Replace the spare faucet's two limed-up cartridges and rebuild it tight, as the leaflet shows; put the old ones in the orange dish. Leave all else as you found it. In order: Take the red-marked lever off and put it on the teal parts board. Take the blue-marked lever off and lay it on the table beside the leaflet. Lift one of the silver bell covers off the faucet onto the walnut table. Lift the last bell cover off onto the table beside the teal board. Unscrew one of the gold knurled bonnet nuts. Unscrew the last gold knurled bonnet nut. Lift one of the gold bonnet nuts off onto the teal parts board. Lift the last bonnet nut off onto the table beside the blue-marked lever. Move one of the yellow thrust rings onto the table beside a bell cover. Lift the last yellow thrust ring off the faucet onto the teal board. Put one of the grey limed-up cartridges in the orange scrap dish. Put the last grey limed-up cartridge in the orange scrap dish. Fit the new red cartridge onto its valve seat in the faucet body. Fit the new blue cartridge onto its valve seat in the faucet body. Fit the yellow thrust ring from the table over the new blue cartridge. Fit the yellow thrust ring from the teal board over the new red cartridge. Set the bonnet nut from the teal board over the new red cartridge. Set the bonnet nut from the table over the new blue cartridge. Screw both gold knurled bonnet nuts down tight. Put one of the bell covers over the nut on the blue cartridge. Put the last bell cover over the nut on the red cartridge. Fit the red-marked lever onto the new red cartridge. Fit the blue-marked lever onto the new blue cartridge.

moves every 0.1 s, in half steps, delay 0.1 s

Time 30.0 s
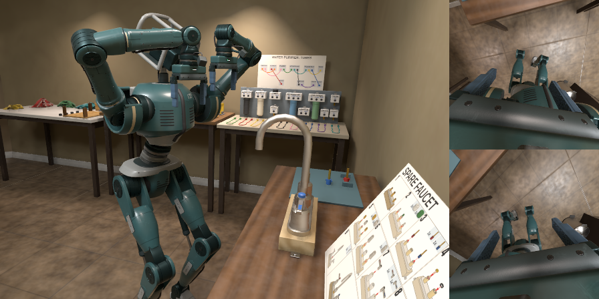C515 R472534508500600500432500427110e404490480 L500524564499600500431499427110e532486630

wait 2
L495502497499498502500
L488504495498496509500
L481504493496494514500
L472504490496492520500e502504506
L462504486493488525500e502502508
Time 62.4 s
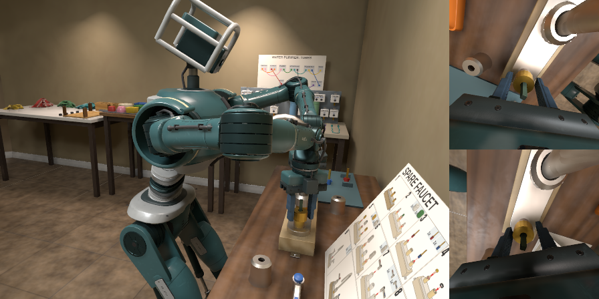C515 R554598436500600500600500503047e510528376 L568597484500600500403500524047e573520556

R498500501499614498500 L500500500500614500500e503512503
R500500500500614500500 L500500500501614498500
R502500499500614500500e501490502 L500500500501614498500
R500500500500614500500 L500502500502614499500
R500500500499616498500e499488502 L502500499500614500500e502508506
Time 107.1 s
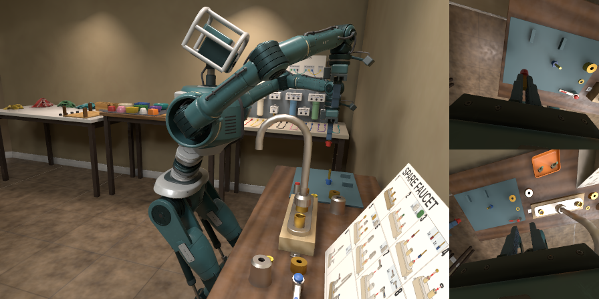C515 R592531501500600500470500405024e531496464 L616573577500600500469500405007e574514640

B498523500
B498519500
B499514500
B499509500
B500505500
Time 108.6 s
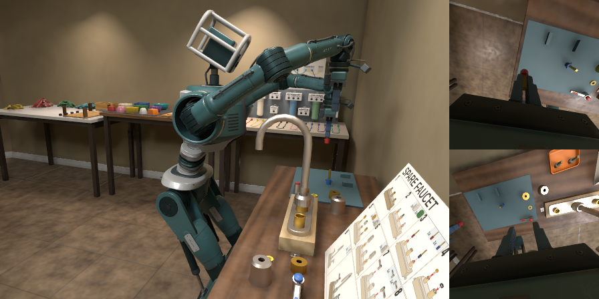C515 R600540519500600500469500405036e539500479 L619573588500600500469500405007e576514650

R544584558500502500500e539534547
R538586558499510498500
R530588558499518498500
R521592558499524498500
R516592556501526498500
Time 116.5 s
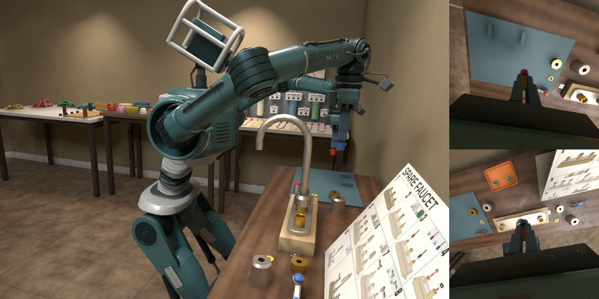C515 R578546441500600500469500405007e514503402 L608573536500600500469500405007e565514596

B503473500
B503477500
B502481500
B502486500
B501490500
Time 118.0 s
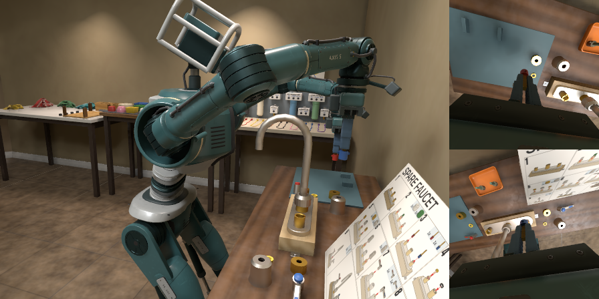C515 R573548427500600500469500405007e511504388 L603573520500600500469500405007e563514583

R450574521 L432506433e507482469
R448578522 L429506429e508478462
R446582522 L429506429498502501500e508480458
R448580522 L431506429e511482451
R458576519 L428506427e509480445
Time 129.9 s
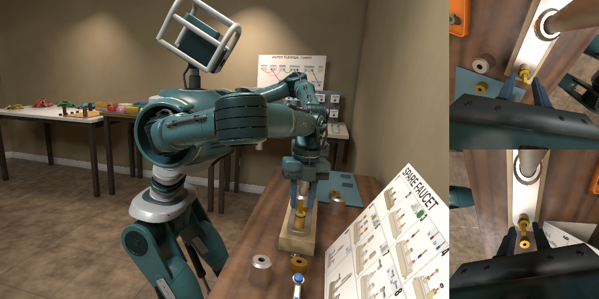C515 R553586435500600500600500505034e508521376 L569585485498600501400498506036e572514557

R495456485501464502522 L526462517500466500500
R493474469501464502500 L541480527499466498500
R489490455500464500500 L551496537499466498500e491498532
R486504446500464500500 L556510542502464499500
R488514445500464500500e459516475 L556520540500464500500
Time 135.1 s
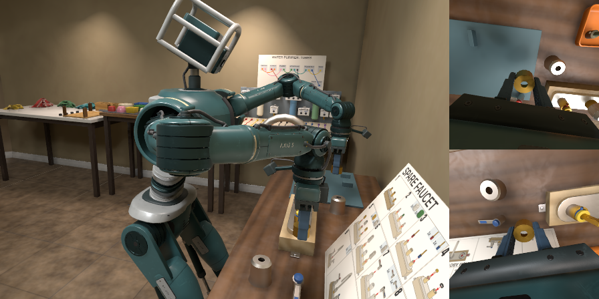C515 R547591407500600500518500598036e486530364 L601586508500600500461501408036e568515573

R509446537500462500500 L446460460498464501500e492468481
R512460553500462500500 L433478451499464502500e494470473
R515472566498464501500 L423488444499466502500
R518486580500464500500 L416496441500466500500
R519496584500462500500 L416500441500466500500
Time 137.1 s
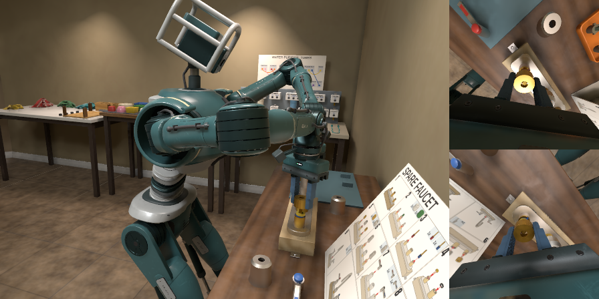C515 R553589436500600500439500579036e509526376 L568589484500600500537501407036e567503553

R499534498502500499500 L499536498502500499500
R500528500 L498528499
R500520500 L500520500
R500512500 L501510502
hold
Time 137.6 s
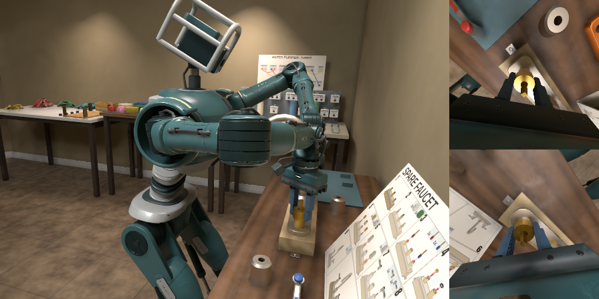C515 R553596436500600501439500579036e510531375 L568596484500600502537501407036e569506550

hold
R502504499500522500500 L500506500500520500500e500502500
R502504499500548500500e501494502 L500506500500544500500
R502504499500574500500 L500506500500570500500
R500504500500594500500 L500506500501590502500
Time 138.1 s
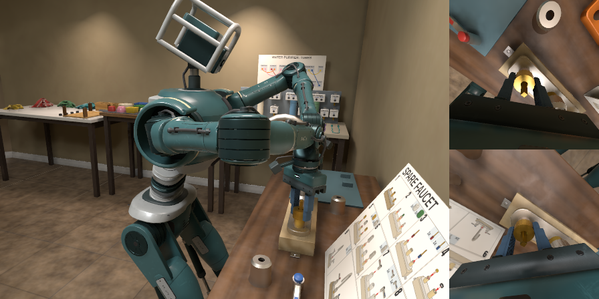C515 R554596436500600500465500594036e510530375 L568596484501600501510501400036e570508550

R500504500500604500500e501494502 L500506500501602502500e511524509
R500504500500606500500 L500506500501606502500
R500504500500606500500 L500506500502608501500
R501504502500606500500e501492504 L500506500502608501500e509524503
R501504502500606500500 L499506498501606502500
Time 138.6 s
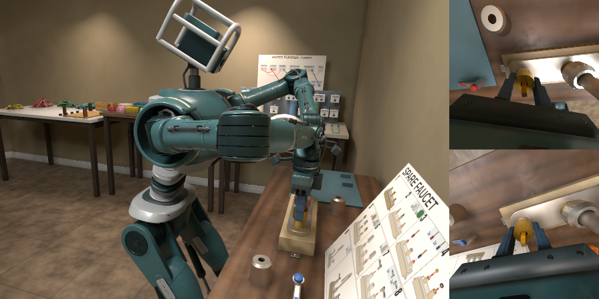C515 R553597435500600500556500583036e510528376 L568596484500600501425501434036e572514553

R501504502500606500500 L499506498500606500500e507520502
R501504502500608500500 L499506498500608500500
R502504501499606498500 L499506498502608501500e506518500
R502504501499606498500e501488504 L498506499502608501500
R503504503500606500500 L498506499501608502500
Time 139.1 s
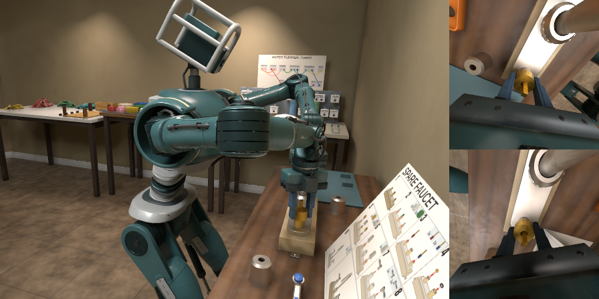C515 R553597435500600501599500512036e510527376 L568596484500600501401500514036e573517555

R503504503499606498500 L498506499501608502500
R505504503499606498500 L496506499501608502500e504516501
R505504503499608498500 L496506499501608502500
R504502501499608498500e504490507 L496506499501608502500
R504502501499606498500 L496506499501608502500
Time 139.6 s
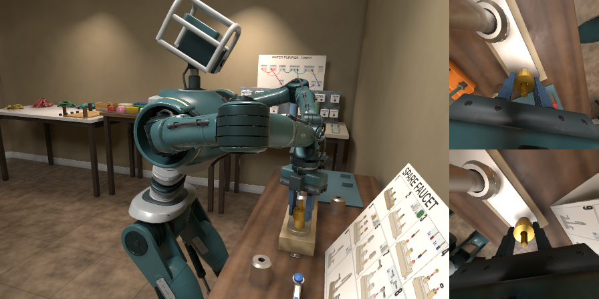C515 R553597435500600501559501419036e509525376 L569596484500600501464499593036e575522556

R506502500499606498500 L496506499503608503500e503510497
R506502500499606498500 L494506502503608503500
R506502500499606498500e505486509 L494504502502608501500
R506502500499608498500 L494504502502608501500
R506502498499608498500 L494504502502606501500
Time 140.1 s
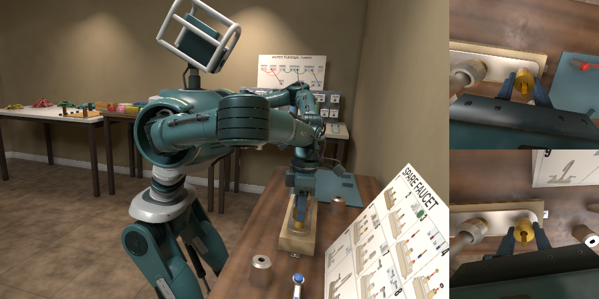C515 R553597436500600501477501403036e509523377 L569596484500600501549499587036e575525556

R506502498498606499500 L494504502502606501500e502508499
R506502498498600499500 L497504503504600501500
R505502496499564498500 L497504503504566501500
R505502496
R505502496498506499500 L497504503
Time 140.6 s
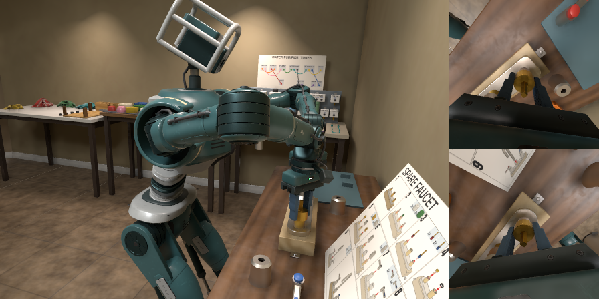C515 R553597436500600501417501445036e509521378 L568596484500600501595500530036e576527557

hold
hold
R503502497498478501511e501492502 L497504503502480499511
R503502497498452501500 L499504502502454499500
R500502500500422500500 L498504501502422499500e499490496
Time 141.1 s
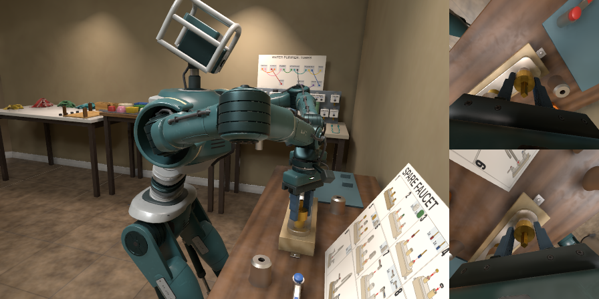C515 R553597436500600501426500433047e510521378 L568596484500600502590499544045e576527556

R498500501500400500500 L500500500500398500500
R500500500500388500500e501508498 L500498500500388500500e497486497
R501498502500386500500 L500500500500386500500
R500500500500384500500 L500500500499386498500e497486497
R499500498500384500500 L500500500499386498500
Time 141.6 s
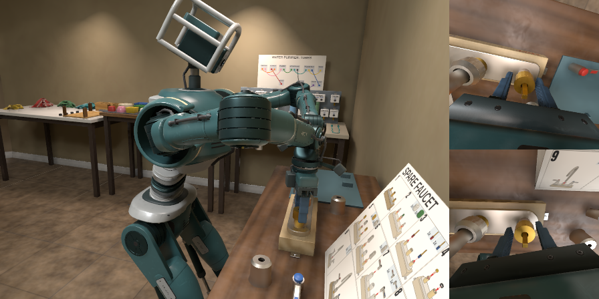C515 R553597436500600501515501401047e510524377 L568596484499600502513498599047e575524556

R500500500500386500500e500506500 L500498500500386500500e497484497
R500500500500386500500 L500500500500386500500
R500500500500386500500 L502498499500386500500e494480495
R500500500498386501500e502506499 L500500500499384498500
R500500500498386501500 L500500500499384498500
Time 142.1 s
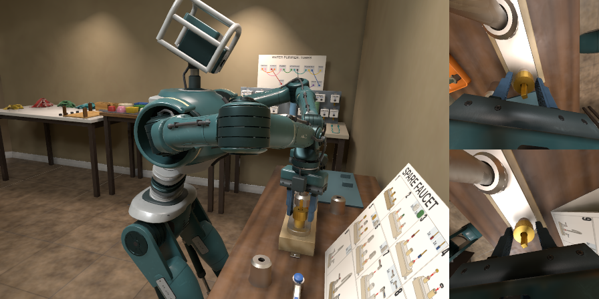C515 R553597435500600501593500463047e510526376 L568596484500600501420499561047e574519555

R501500502500384500500e502504501 L500500500500386500500
R500500500500386500500 L500498500498386501500
R500500500500386500500 L500498500499386498500e493476496
R500500500500386500500 L500500500500386500500
R500500500500384500500e500504500 L499500498500386500500e493478492
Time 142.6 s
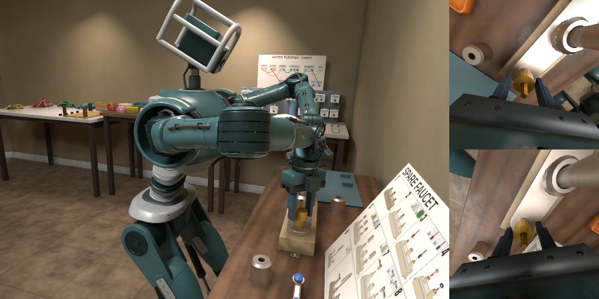C515 R553597436500600500578499562047e510528376 L568596484500600501408500462047e573515553

R500500500501384502500 L500500500498386501500
R498500501500386500500 L500498500499386498500e491476492
R500500500500386500500 L500500500500386500500
R500500500500386500500e500502500 L502498499500386500500e488474489
R500500500500386500500 L500500500498384499500
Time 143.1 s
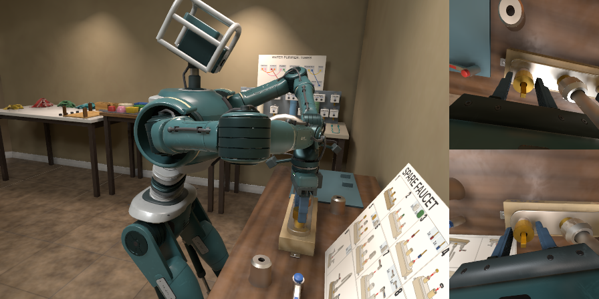C515 R553597436500600500485500599047e510529375 L568596484500600502487502401047e570509551

R500500500500396500460 L500498500499396498460
R500500500500454500460 L500500500500454500460e494488493
R500500500500520500460 L502500499500520500460
R501500502500572500490e501490502 L502500499500572500463
R501500502500602500490 L501500498500602500500
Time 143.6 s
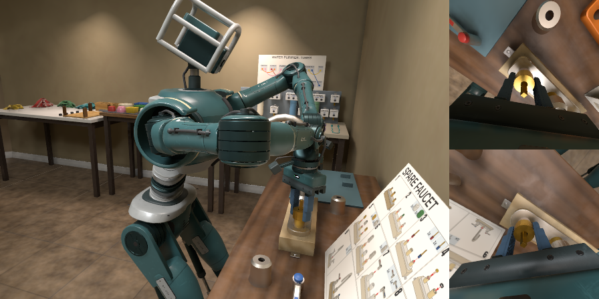C515 R553597435500600500466500594036e510530375 L568596484500600502507502400036e570508550

R501500502500614500490 L501502498501616502500e512526513
R501500502500616500500 L501502498501618502500
R501500502500616500500e501490502 L501502498501618502500
R501500502500616500500 L501502498500616500500
R501500502499616498500 L499502498500618500500e508520506
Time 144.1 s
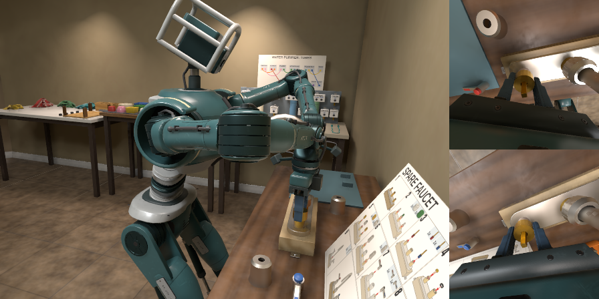C515 R553597435500600500564500577036e510528376 L568596484500600501418501443036e572514553

R501500502499616498500 L499502498500618500500
R501500502500616500500e501490504 L499502498501618502500e506518505
R501500502500616500500 L499502498501616502500
R501500502499616498500 L499502498501618502500
R501500502499616498500e501490504 L499502498501618502500e507518502
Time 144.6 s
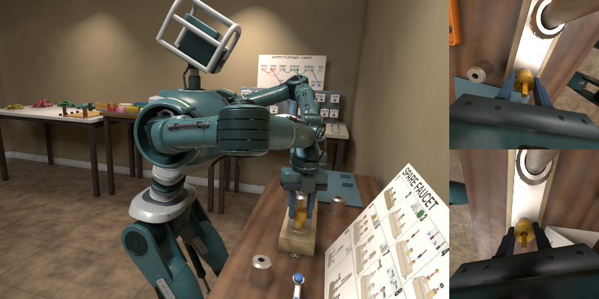C515 R553597435500600501599500484036e510527376 L568596484500600501409499542036e574519555

R501500502499616498500 L499502498501618502500
R502500501499616498500 L499502498501616502500
R502500501499616498500e502488506 L498502499501616502500e504514501
R502500501499616498500 L498502499501618502500
R502500501499616498500 L498502499502618501500
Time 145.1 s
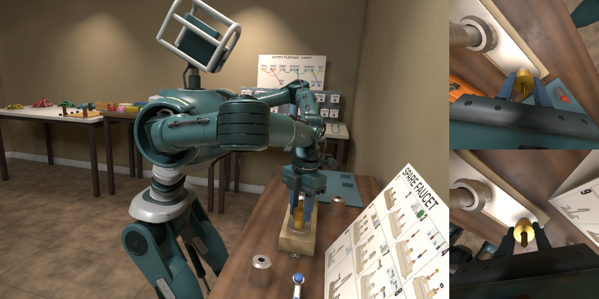C515 R553597436500600501535501406036e510524377 L568596484500600501491499600036e575523556

R502500501499616498500e502488506 L498502499502618501500e503514497
R502500499498616499500 L498502499502618501500
R502500499498618499500 L498502501502618501500
R502500499498618499500e502486506 L498502501502618501500e502510499
R502500499498608499500 L498502501502610501500
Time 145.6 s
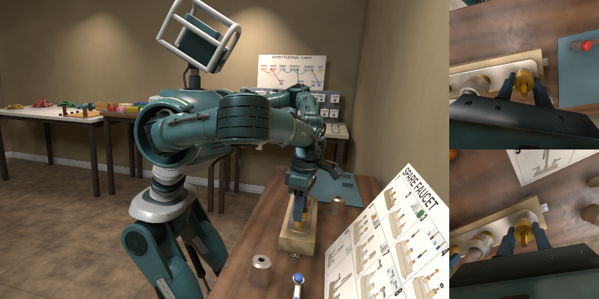C515 R553597436500600501445501417036e509523377 L568596484500600501575499566036e576526556

R502500499498568501500 L498502501502570499500
R502500499500526500500 L498502501500528500500
hold
hold
R502500499498478501511 L498502501500480500511
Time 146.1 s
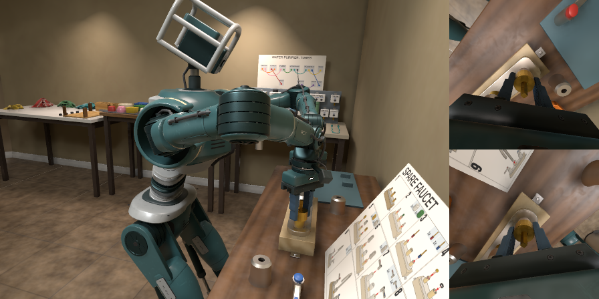C515 R553597436500600501416501446036e509521378 L568596484500600502596500530036e576528556

R502500499498452501500 L500502500500454500500e499492496
R500500500500420500500e499502498 L500502500500422500500
R498500501500398500500 L500500500499400498500
R498500501500388500500 L500500500500388500500
R500500500501386502500e499508498 L500498500500386500500e497486497
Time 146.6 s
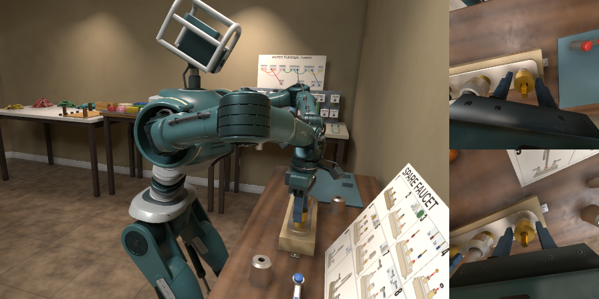C515 R553597436501600500464501407047e510522377 L568596484500600502561499579047e576526556

R500500500501386502500 L500498500500386500500
R500500500500386500500 L500500500499386498500e497486497
R500500500500386500500 L500500500499386498500
R500500500500384500500e501506498 L500500500500386500500e494482495
R500500500500384500500 L500500500500386500500
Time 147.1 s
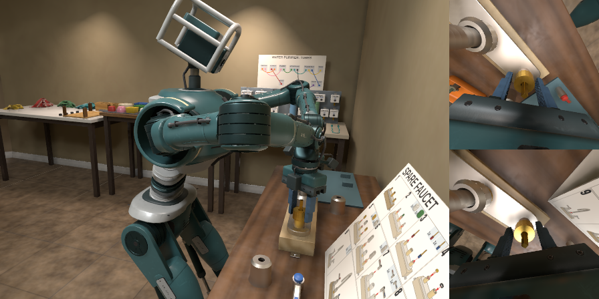C515 R553597436500600501570501429047e510525376 L568596484499600501453498588047e575522555

R500500500500386500500 L500498500500384500500
R500500500500386500500e502506499 L500500500500384500500e494484495
R500500500500386500500 L502500499499386498500
R500500500500386500500 L500500500499386498500e494480493
R500502500500386500500 L500500500499386498500
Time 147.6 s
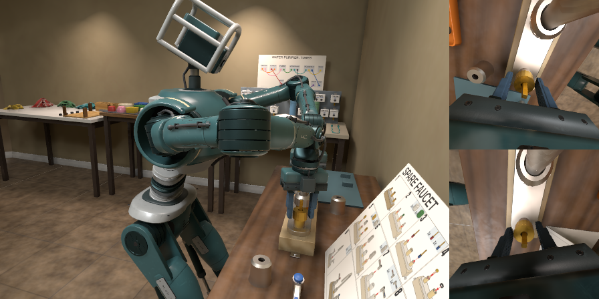C515 R553597436500600501599500514047e510527376 L568596484500600501401500513047e574518555

R500500500500384500500e502502499 L500500500500386500500e494480493
R500500500500384500500 L499498498498386501500
R500500500500386500500 L500498500498386501500e492478494
R500500500500386500500 L500500500499386498500
R500500500500386500500e500502500 L500500500499386498500e490478488
